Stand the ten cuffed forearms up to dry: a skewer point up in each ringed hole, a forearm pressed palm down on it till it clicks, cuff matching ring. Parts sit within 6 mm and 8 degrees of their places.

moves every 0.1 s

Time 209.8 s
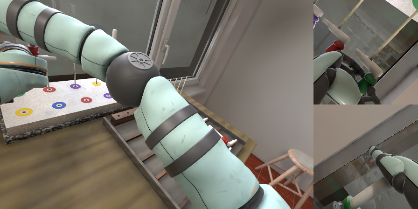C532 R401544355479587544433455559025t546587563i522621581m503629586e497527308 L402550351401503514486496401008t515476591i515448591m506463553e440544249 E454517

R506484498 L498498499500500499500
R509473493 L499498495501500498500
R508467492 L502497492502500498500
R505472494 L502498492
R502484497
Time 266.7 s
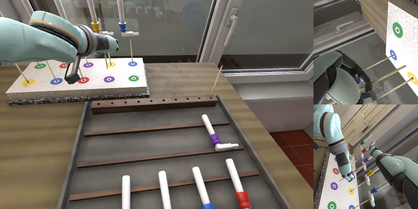C545 R504519343477597508409476534025t546587563i522621581m503629586e582517289 L461554362464548580409501458000t514468590i516456592m505463557e405518266 E491523

L497516499
hold
hold
hold
hold
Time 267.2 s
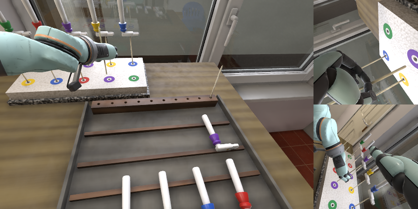C545 R505519343477597508409476534025t546587563i522621581m503629586e582517289 L460558362463548580409501458000t514468590i516456592m505463557e404521267 E491523

L500499499
hold
L501499499
hold
hold
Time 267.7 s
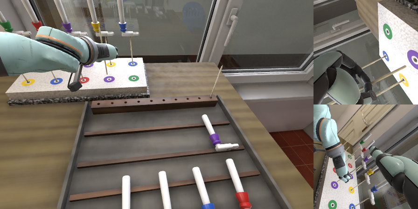C545 R505519343477597508409476534025t546587563i522621581m503629586e582517289 L461559362463548580409501458000t514468590i516456592m505463557e404521267 E491523

hold
L500506499503500499500
L501512499506500498500
L501511498
L500508498502500499500
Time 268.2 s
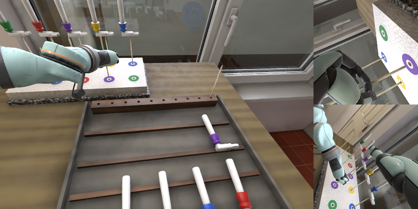C545 R505519343478597508409476534025t546587563i522621581m503629586e582517289 L461563362464545582410504458000t514468590i516456592m505463557e403527268 E491523

L500505499
L500504499
L500504499
L500503499
hold
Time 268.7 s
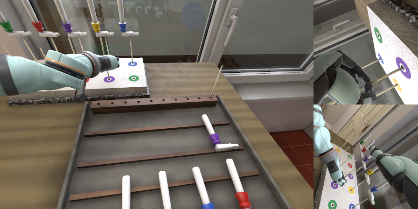C545 R505519343477597508409476534025t546587563i522621581m503629586e582517289 L461566362464544582410505458000t514468590i516456592m505463557e402530268 E491523

L500500498
hold
hold
Lt501498499
Lt500499500i500501500
Lt500501500i500499500
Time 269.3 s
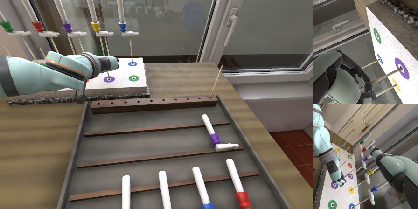C545 R505519343477597508409476534025t546587563i522621581m503629586e582517289 L461566362464544582410505458000t514468591i516456592m505463557e402530268 E491523

L501498496t500502500i500498500
L506498487t500503500i500497500
L511498476t500505500i499493500m500500501e499497499
L519499469500502501500t500506500i499492500m500501503
L528499468499505501500t500503500
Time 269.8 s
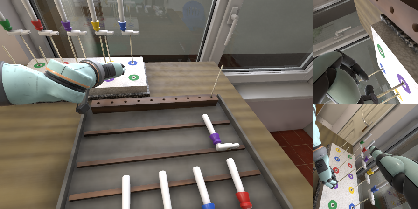C545 R505518343478597508409476534025t546587563i522621581m503629586e582516288 L468566351466544583409504460005t514474590i515448592m505464559e401528267 E491523

L537500474499507500500m500500503
L544501480499508500500i500499499m500499503
L547502486499508501500
L548501490499508501500e531500516
L549501492499508500500e533500515
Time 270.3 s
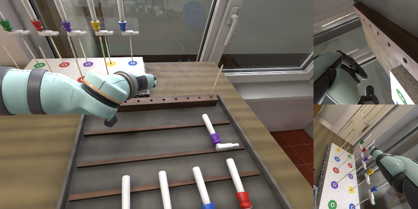C545 R505519343477597508409476534025t546587563i522621581m503629586e582517288 L493567343478545586404503473007t514474590i515447591m505463562e412529273 E491523

L549501493499508500500e534502514
L548502494499509501500e534503512
L548501495500509501500e535504510
L548501495500508500500e538505509
L548502495499508500500e538504507
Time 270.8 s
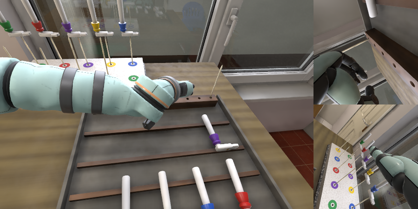C545 R505519343477597508409476534025t546587563i522621581m503629586e582517289 L521570341490547588401501488007t514474590i515447591m505463562e431529280 E491523

L548501495499508500500
L547501494500508500500
L542501493500508500500
L536500493500507500500
L528499494500505500500
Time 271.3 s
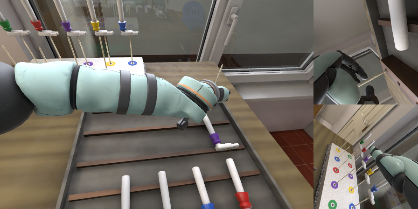C545 R505519343477597508409476534025t546587563i522621581m503629586e582516288 L545571338502548588400500502007t514474590i515447591m505463562e451531280 E491523

L520499495499503500500
L510499497500502500500
hold
L499498499
hold
L498499500
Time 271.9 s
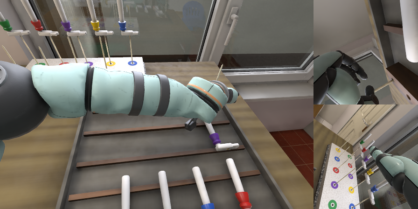C545 R505519343477597508409476534025t546587563i522621581m503629586e582516288 L549571337504548588400500504007t514474590i515447591m505463562e456531280 E491523

L493501506
L488502512
L489502513
L494501512e503502500
L500500506e506500499
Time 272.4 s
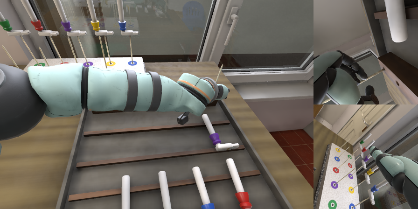C545 R505519343477597508409476534025t546587563i522621581m503629586e582517288 L545573343504548588400500504007t514474590i515447591m505463562e454532280 E491523

L503499501
L508499499
L513498498
L509498500
L503498503
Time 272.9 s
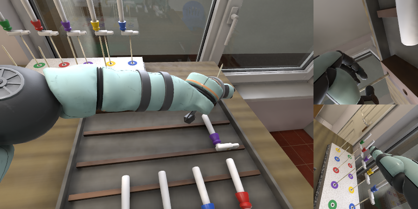C545 R505518343477597508409476534025t546587563i522621581m503629586e582516288 L550573344504548588400500504007t514474590i515447591m505463562e459532279 E491523

hold
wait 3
L499498499
Lt501498500i500502500
Lt500495500i500505500
Lt500496500
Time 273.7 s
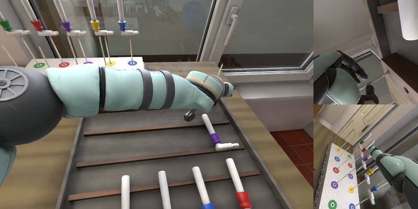C545 R505519343477597508409476534025t546587563i522621581m503629586e582516288 L550573345504548588400500504004t515472590i515448591m505463562e460532279 E491523

Lt500497500i500505500
Lt500498500i500505500
Lt500498500i500505500
Lt500497500i500505500
Lt500496500i500504500
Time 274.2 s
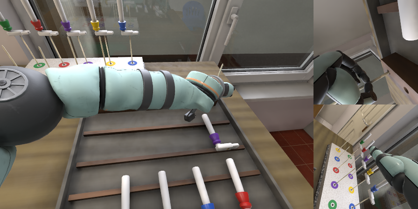C545 R505519343477597508409476534025t546587563i522621581m503629586e582516288 L550573345504548588400500504000t514469591i516455592m505463562e460532279 E491523

Lt500500499i500501499
Lt501498498i501503498m500500499
Li501504497m500500497
Lt501496498
Lm500500497
Lt500497499i500503499m500500497
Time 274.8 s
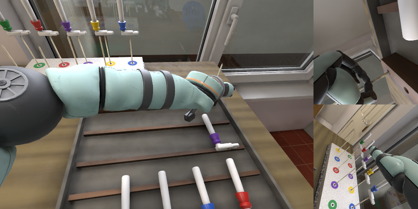C545 R505519343477597508409476534025t546587563i522621581m503629586e582516288 L550573345504548588400500504000t515468590i516456591m505463559e460532279 E491523

Lt500498499i500502499
Lm500500498
hold
L498498498
hold
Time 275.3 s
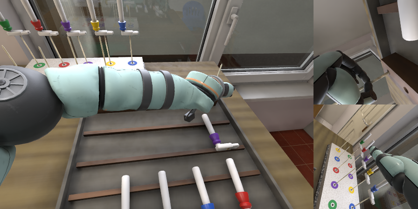C545 R505519343477597508409476534025t546587563i522621581m503629586e582516288 L550573345504548588400500504000t515468590i516456592m506463556e460532279 E491523

hold
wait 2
L499497498
L499493496
L499487495
L499482496
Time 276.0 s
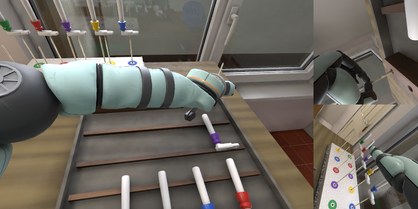C545 R505519343477597508409476534025t546587563i522621581m503629586e582516288 L550570344504548588400500504000t515468590i516456592m506463556e459530279 E491523

L499479498
L499477498
L497473499
L486468502500499500500e495474494
L474464506500497500500e484473494
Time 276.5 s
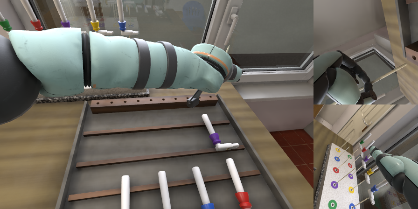C545 R505519343477597508409476534025t546587563i522621581m503629586e582516288 L547557345503548588400500504000t515468590i516456592m506463556e458519276 E491523

L463470510500497500500e475480497
L455480513500497500500e469488499
L451486514500496499500e466491498
L450491513500496500500
L450493513500496500500
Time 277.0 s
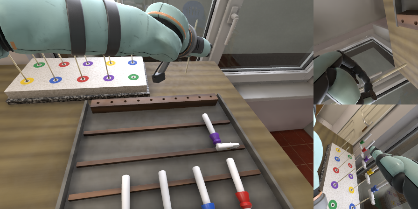C545 R505518343477597508409476534025t546587563i522621581m503629586e582517289 L526547351498548588400500498000t515468590i516456592m506463556e441511274 E491523

L451493514500496500500
L451497514499496500500
L450499514500496500500
L450503513500497500500
L453508513500497500500
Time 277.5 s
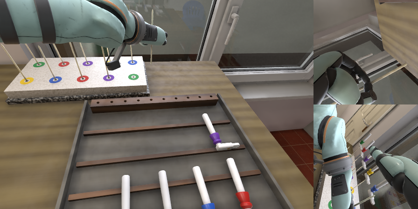C545 R505518342477597508409476534025t546587563i522621581m503629586e582516288 L496545361492548587400501491000t515468590i516456592m506463556e424510271 E491523

L460515511500496501500
L471520507500497500500
L484522503500498500500
L494520500
L499512499
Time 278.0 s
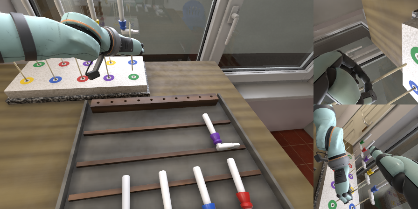C545 R505518342477597508409476534025t546587563i522621581m503629586e582516288 L482555365488548587401500486000t515468590i516456592m506463556e415518271 E491523

hold
hold
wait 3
L500499498
L501499498
hold
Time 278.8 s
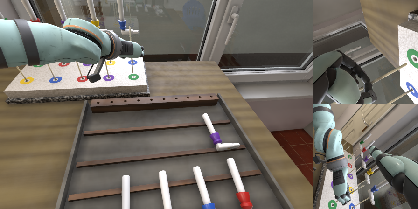C545 R505518342477597508409476534025t546587563i522621581m503629586e582516288 L483558365488548587401500486000t515468590i516456592m506463556e415519272 E491523

hold
hold
L501506496503500500500
L501510496505500500500
R499499499 L500509498504500500500
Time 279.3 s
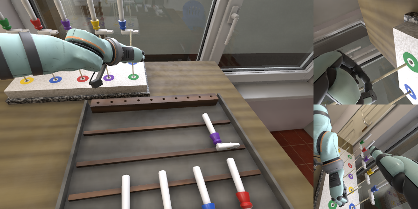C545 R505518342477597508409476534025t546587563i522621581m503629586e582516288 L483561364488544589401501486000t515468590i516456592m506463556e413525273 E491523

L500507498
L501505498
L500504498
L500504498
L500503499
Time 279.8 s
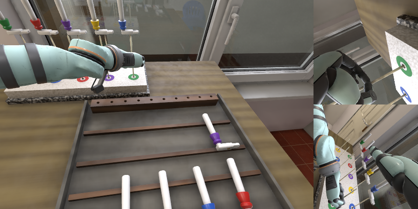C545 R505518342477597508409476534025t546587563i522621581m503629586e582516288 L483564364488544589401501486000t515468590i516456592m506463556e412529273 E491523

L500501499
hold
hold
hold
hold
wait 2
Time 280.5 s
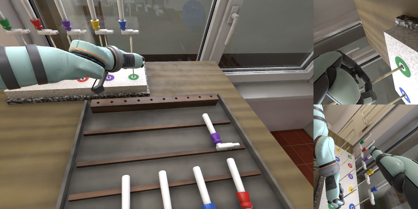C545 R505518342477597508409476534025t546587563i522621581m503629586e582516288 L483565364488544589401501486000t515468590i516456592m506463556e412530274 E491523

hold
L499498498t500499500i500501499
Lt501500500i500501500
L500498498t500501500i500499500
Lt500502500i500498500
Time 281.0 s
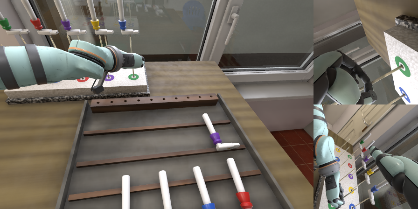C545 R505518342477597508409476534025t546587563i522621581m503629586e582516288 L483564364488544589401501486000t515469590i516456592m506463556e412530273 E491523

Lt500503500i500497500
Lt500508501i499490500m500500502
Lt499512501i498486500m500500504
Lt499511500i498487500m500500505
hold
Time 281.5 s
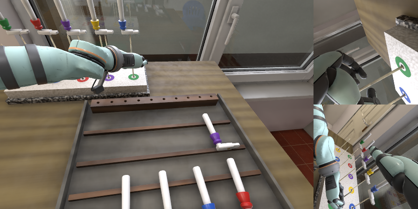C545 R505518342477597508409476534025t546587563i522621581m503629586e582516288 L483564364488544589401501486015t514480591i514442592m505463560e412530273 E491523

Lt499502499
Lm500500501
hold
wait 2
L501499491e499500499
L503498478
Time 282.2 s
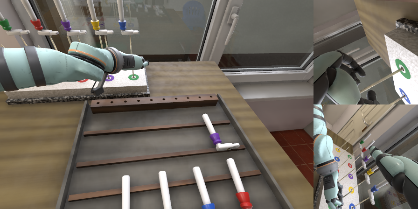C545 R505518343477597508409476534025t546587563i522621581m503629586e582516288 L483565362488544589401501486018t513482590i514439592m505463562e411530273 E491523

L508500468497500499500
L515504463490499498500
L523506464485499498500
L531508467483500498500
L535508469482500498500
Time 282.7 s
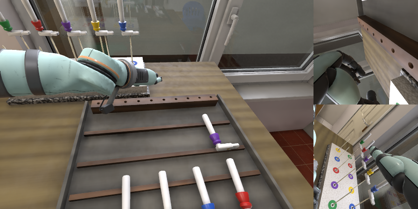C545 R505519343477597508409476534025t546587563i522621581m503629586e582517289 L495569343489563577401501485018t513482590i514439592m505463562e412526273 E491523

L535507468482500498500
L532504465482500497500e524485504
L529500461482500497500
L523497457482500497500
L517495454482500497500
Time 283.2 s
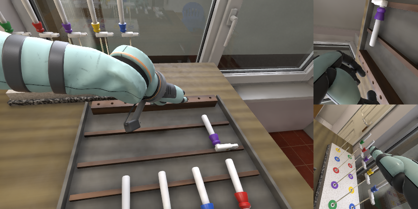C545 R505519343477597508409476534025t546587563i522621581m503629586e582517289 L511572322493586551401501484018t513482590i514439592m505463562e423518274 E491523

L512493453482500497500
L507493452481500497500
L503493451481500497500e496491494
L501493450482500497500e495491494
L499494450482500497500
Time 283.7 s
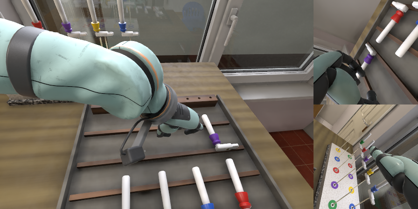C545 R505519343477597508409476534025t546587563i522621581m503629586e582517289 L514569294497598519401501484018t513482590i514439592m505463562e423510271 E491523

L498495450482500497500
L496497450482500497500
L495499450481500497500
L494503453482500497500
L494507459484500497500
